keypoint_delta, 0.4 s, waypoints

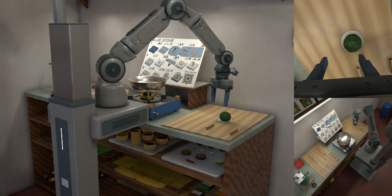R 361 400 1587, -5 100 3, 59 6 -81, 72. Base. Camera 508, 0 23 97, 100 0 0

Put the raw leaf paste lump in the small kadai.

R522523493510504493510495493 B500500500
